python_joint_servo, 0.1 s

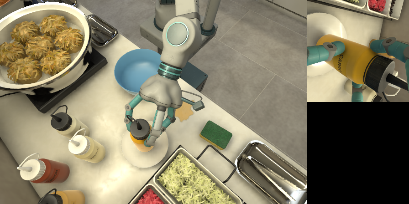R joints -47 -6 24 104 -65 25 117, 579 400 145, 73 22 -64, 67 -38 64, 64, tips 0 -36 176, 32 16 177, -47 25 179. Camera 647 526 658, -28 -33 -90, -69 72 -5
arm.servo_j([-0.822, -0.098, 0.427, 1.820, -1.139, 0.438, 2.048])
arm.gripper.move(0.064)
arm.move_thumb(0.000, -0.036, 0.176)
arm.move_index(0.032, 0.016, 0.177)
arm.move_middle(-0.047, 0.025, 0.179)

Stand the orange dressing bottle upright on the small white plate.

arm.servo_j([-0.822, -0.090, 0.423, 1.819, -1.124, 0.436, 2.036])
arm.gripper.move(0.049)
arm.move_thumb(0.000, -0.026, 0.172)
arm.move_index(0.010, 0.016, 0.169)
arm.move_middle(-0.015, 0.012, 0.167)
